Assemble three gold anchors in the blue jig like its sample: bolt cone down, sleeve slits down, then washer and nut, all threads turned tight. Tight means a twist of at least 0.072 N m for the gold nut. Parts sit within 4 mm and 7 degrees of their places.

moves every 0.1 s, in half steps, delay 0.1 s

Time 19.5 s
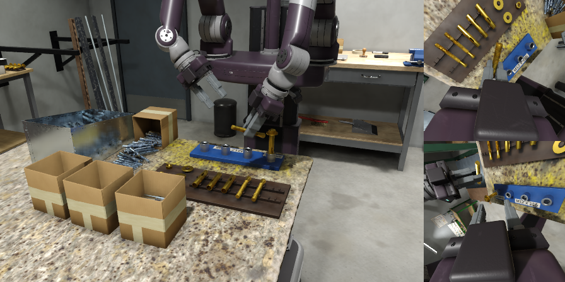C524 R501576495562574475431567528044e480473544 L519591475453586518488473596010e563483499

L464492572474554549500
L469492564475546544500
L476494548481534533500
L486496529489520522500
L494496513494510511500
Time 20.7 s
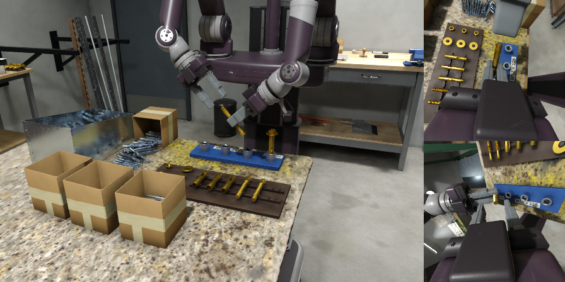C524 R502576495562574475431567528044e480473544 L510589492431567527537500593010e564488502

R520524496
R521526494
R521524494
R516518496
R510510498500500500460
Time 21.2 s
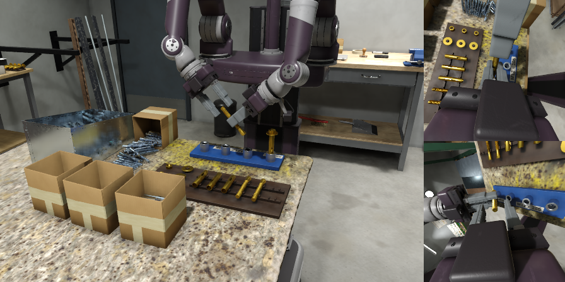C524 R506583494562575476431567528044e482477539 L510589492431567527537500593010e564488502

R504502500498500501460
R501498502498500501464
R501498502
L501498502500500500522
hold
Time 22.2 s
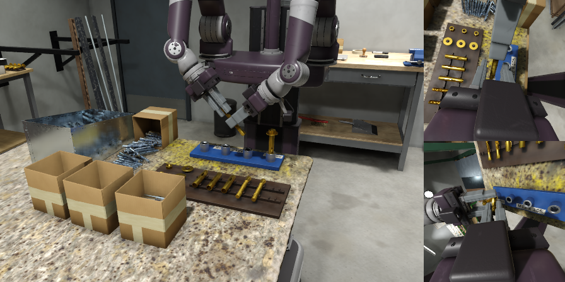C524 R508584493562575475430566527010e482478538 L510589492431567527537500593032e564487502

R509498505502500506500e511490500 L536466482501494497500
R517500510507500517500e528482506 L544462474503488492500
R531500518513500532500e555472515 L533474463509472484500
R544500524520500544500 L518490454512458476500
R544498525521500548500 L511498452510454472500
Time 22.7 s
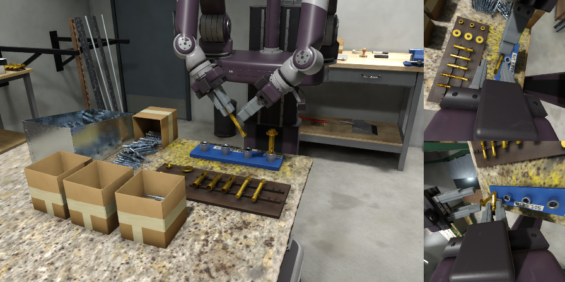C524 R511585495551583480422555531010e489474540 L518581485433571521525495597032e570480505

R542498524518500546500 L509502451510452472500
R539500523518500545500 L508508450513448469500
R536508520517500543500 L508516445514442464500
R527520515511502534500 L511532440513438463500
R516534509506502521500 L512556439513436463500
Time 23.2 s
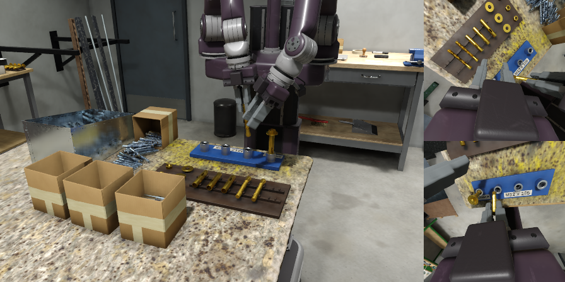C524 R523585501510599497407511536010e510468540 L521583471450587503475482595032e567476505

R507538506504502509500 L511576442514436464500
R499528503 L510590444514434464500
R497516503500500500500 L510588449514436464500
L510566455513444467500
L512542465509456473500
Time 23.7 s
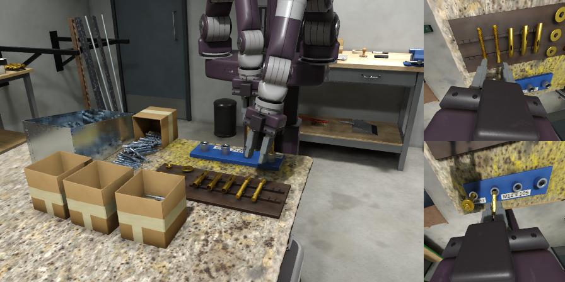C524 R525594502500600500407500537010e516474535 L524604455484599497420489559032e555491493

R502498506 L510520477503470481500
L506506487502482488500
hold
hold
hold
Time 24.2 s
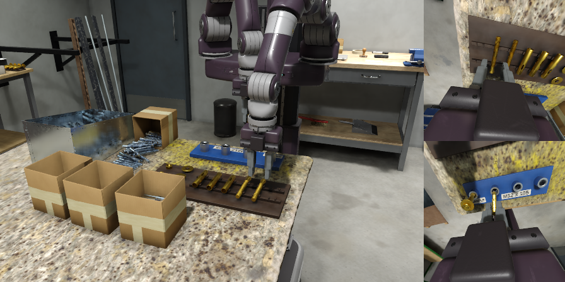C524 R525594502500600500407500537010e516474535 L526610448500600500407500537032e551501489

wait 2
R499498503 L499500503
L497500503
hold
R499498503
hold
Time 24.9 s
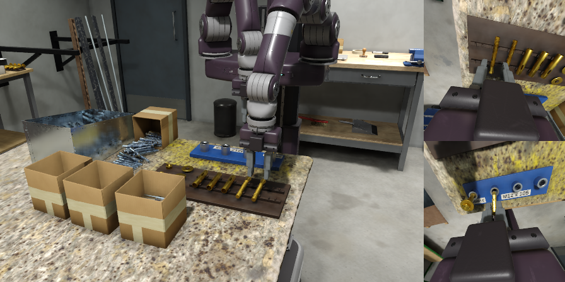C524 R525594502500600500407500537010e516474535 L525610449500600500407500537032e550502489

hold
R501498502500496500500 L501502502
R499500503500492500500 L501510502
R499502503500484500500 L501524502500498500500
R498504501500478500500 L501536502
R500504500501474502500 L501540502
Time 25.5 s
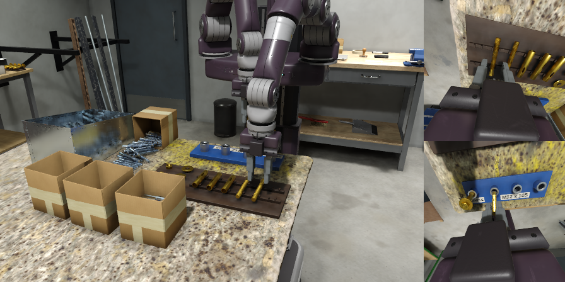C524 R525594502500600500404500528010e516474534 L526615448500600500407500537032e550504488

R501504502501474502500 L501538502
R499508503500480500500 L499528503
R499512503500486500500 L499518503
R499518503
R499524503
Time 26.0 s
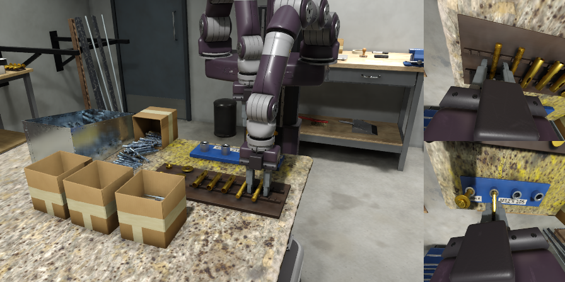C524 R524597502499600501400499510010e516476533 L526623448500600500407500536032e549512486

R499526503498500501500
R501524502
R501518502
R499510503
hold
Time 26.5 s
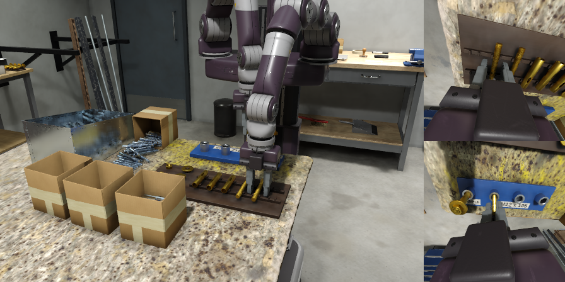C524 R525604502499600501400499510010e517481529 L526623448500600500407500536032e549512486

hold
R499502503500500500522 L501500502500500500468
hold
hold
hold
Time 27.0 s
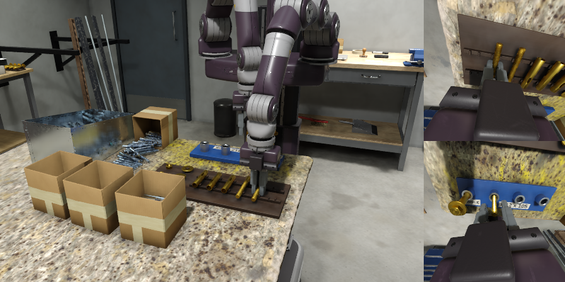C524 R524604502500600501400500510032e517482529 L526623448500600500407500536010e549512486

R501492502 L500492504
R499482503 L500482504
R500468504 L499464503500502500500
R500454504 L498442505500504500500
R493452503499502496500 L493422516502512506500
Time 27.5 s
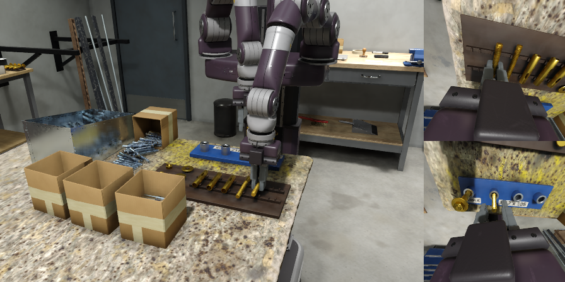C524 R524600502500600501400500510032e517479531 L526618449500600500407500537010e549508487

R481462501497504488500 L484410530503526514500
R464468501496508478500 L475412546505542524500
R444464501492514464500 L465418563506558532500
R429456496489518457500 L460430572505566539500
R421452495487518451500 L457450577500570543500
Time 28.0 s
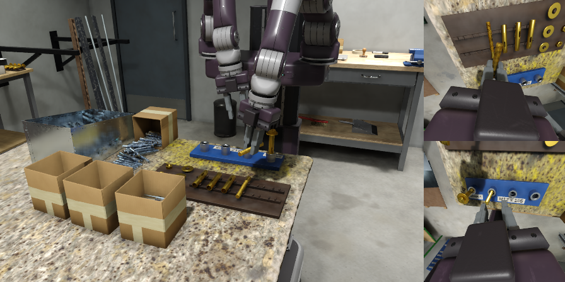C524 R515589501520598495404521518032e504471537 L519596460480598507429481568010e554488494

R422450494487518451500e402496524 L457470577493568548500
R426452493488518453500e412500516 L459484576489566549500
R439460494490514463500 L461490576484564552500
R459474495492510475500 L463492575480562553500
R478484500497506486500 L465492574476558553500
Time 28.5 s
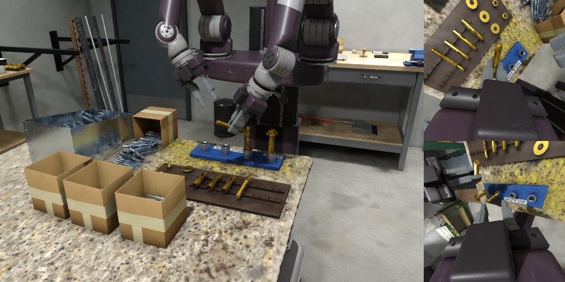C524 R495576499555580478425560528032e480469545 L508590481448583520495473596010e558483500

L469492568473548552500
L473492558476538544500
L483494539484526530500
L490496523490516519500
L497498510495506509500
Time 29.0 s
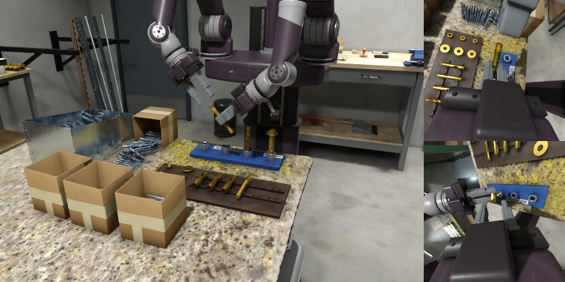C524 R493575499558578476427563529032e477470545 L501588496429564528536498593010e557487502

L501498502
R501498502499500498500
hold
hold
hold
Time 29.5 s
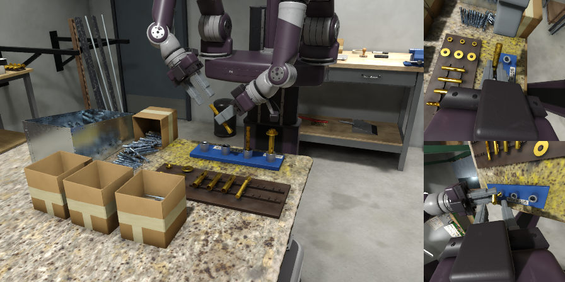C524 R493575499559577476428563529032e476470545 L501588496428563528537500593010e558488502

hold
R504500500 L503498501
hold
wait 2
R505502502
R508506499
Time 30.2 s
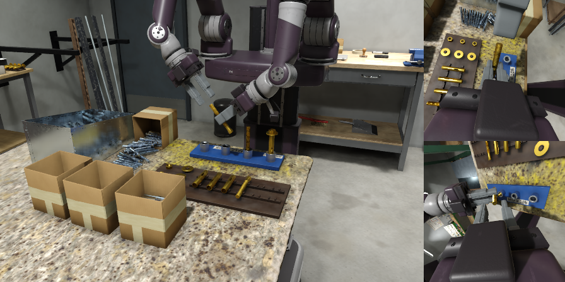C524 R494576499559577476428563529032e477470545 L501588496428563528537500593010e558488502

R514514497
R517522495
R521524494
R519522494
R514516497
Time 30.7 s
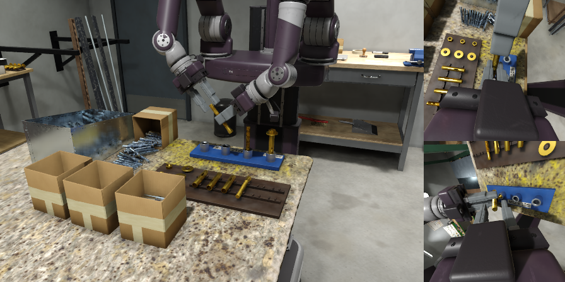C524 R498581497559578477428563529032e477473541 L501588496428563528537500593010e558488502

R510510498500500500468
hold
hold
hold
L503498501500500500522
hold
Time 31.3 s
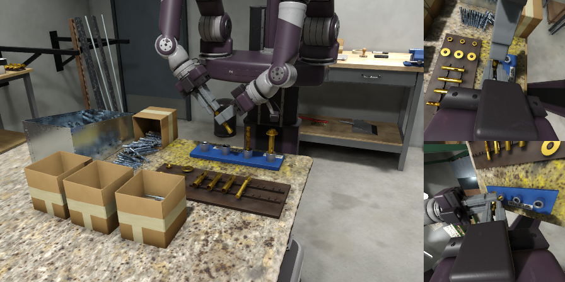C524 R499583497559578477428563529010e478475539 L501588496428563528537500593010e558488502

hold
hold
L503498503
L513488499
R503498503501500502500 L525478492
R507498506503500507500 L538468483501494497500
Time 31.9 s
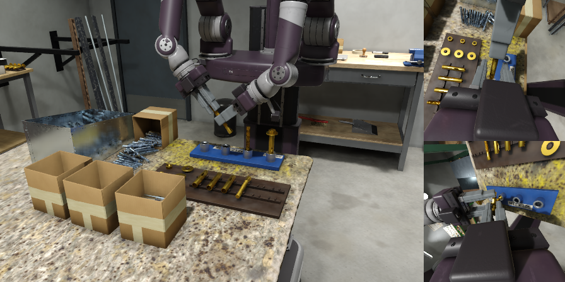C524 R499583497559578477428563529010e478475539 L502587495428563528537500593032e559487502

R509500512506500515500 L545464472503486492500
R518502523511500528500 L534476461508472482500
R521502532517500543500 L518492454511460474500
R524502538520500550500 L511500451513450469500
R522502539520500550500 L506502446515446466500
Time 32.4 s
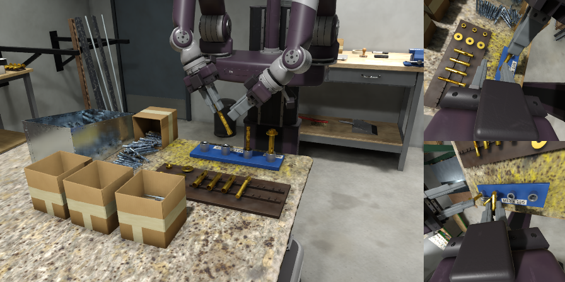C524 R502584501540590484416543533010e487469542 L510581486431570518517492598032e565479504

R520508533518500546500 L508510443516442464500
R517516528516500541500 L509520441517438461500
R511526517510500526500 L509536441515438462500
R506536509503500514500 L510556444513440463500
R500534506502500506500 L508570450512444465500
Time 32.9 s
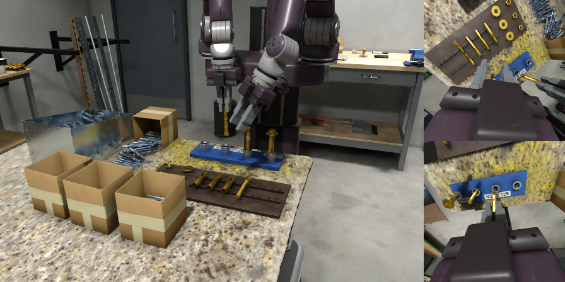C524 R507588509503600499407503536010e503467540 L513586470455590499458480589032e559477504

R500522504 L508580450512444465500
R501512504 L507582452513444467500
L511566457513448467500
L513548463510452470500
L510526472505466479500
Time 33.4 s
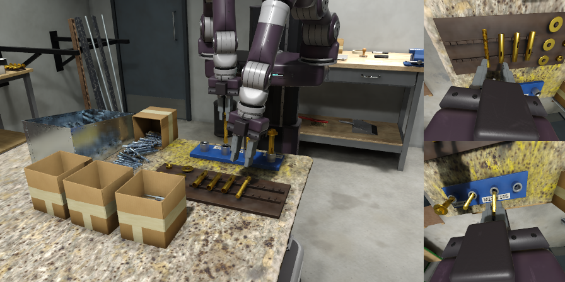C524 R507594509500600500407500536010e505471536 L515607457488599498416491553032e547495493

L505510485503480486500
hold
hold
hold
hold
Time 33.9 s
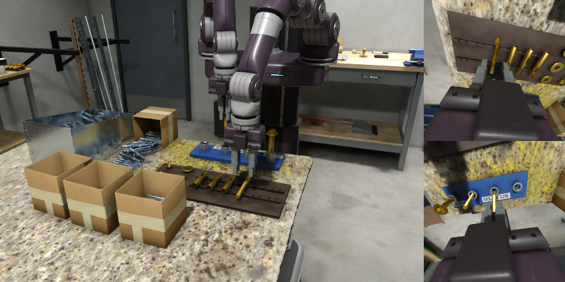C524 R507594509500600500407500536010e505471536 L516610452500600500407500537032e545503491

R500500500500498500500 L501504502
R500500500500492500500 L499512503500498500500
R499502503499484503500 L499524503
R499504503499478503500 L501536502
R500504500500474500500 L501542502
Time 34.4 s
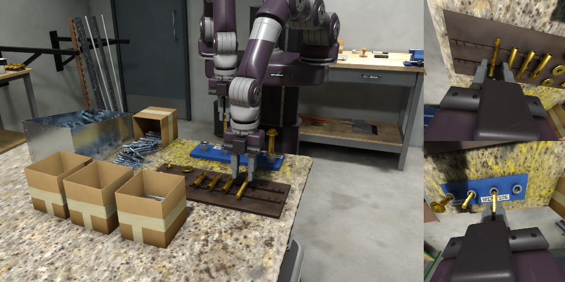C524 R507595509499600500404500528010e505471535 L516615452500600500407500536032e544505491

R502504499500474500500 L501538502
R500508500500482500500 L501528502
R501512502500488500500 L501516502
R501518502 L501506504
R501524502
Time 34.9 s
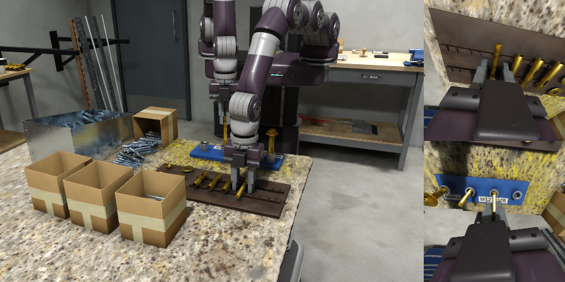C524 R507598509500600500401500511010e505473533 L516623452500600500407500536032e543513489

R501526502 L501498502
R501524502
R500516500
R500508500
hold
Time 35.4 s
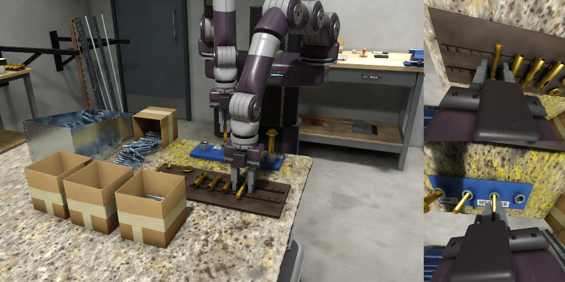C524 R507604509500600501401500511010e506478529 L516623452500600500407500536032e543513489

R499502503
hold
hold
R500502500501500502522 L501498502500500500468
L501498502
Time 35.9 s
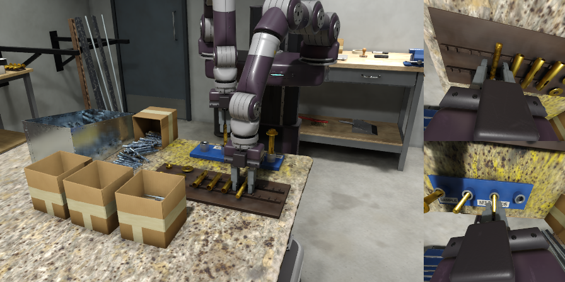C524 R507604509500600500401500511010e506478529 L516623452500600500407500536030e543513489

hold
hold
R500496504 L501496502
R500486504 L501488502
R501474504 L501474502
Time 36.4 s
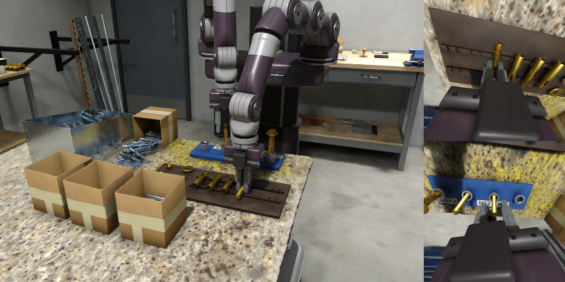C524 R507604509499600501401499511032e506479529 L516623452500600500407500536010e543513489

R501460504 L500450506500502500500
R500452504499500498500 L496428510501508504500
R492458501498502490500 L488416524503520512500
R480466499497506482500 L481410540506536519500
R465466494495512470500 L471414557507552528500
